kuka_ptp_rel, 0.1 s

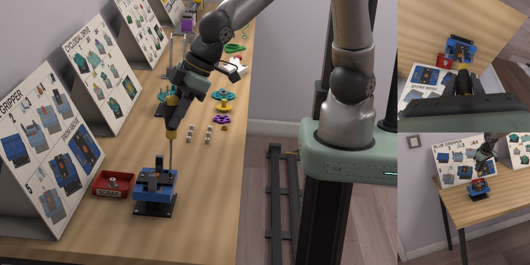R joints 37 13 -18 113 -4 31 16, 337 -433 225, 16 -39 -91, 92 39 0, 33. Torso joints 492. Camera 1626 -271 765, -91 -7 -40, -10 99 4

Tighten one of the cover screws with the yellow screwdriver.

PTP_REL {A1 -2.06, A2 0.51, A3 -1.68, A4 -0.51, A5 -1.82, A6 1.02, A7 5.75}
GRIP(23.0)
